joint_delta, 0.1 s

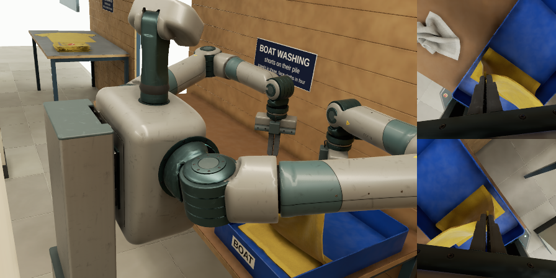R joints 102 37 -94 119 -84 87 -53, 532 -141 1066, 7 0 -100, -71 -71 -5, 4. L joints 101 33 -94 118 95 -87 129, 530 115 1060, 7 0 -100, 71 -71 5, 3. Torso joints 743. Base. Camera -241 -735 1611, 48 79 -40, 87 -49 8

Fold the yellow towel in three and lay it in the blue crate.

R500499500499501501500496 L500499500499501499500498 B500500500
